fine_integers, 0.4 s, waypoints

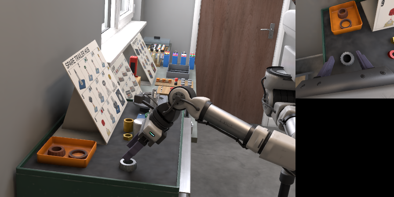R 712 268 58, 61 0 -79, 0 -100 0, 68. Base. Camera 582 1265 567, 8 -94 -33, -99 -11 7
71166,26845,5759,29694,82,10179,6788,0,0,0

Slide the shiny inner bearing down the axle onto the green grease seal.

71422,26507,1525,29713,100,10203,6788,-7,3,0
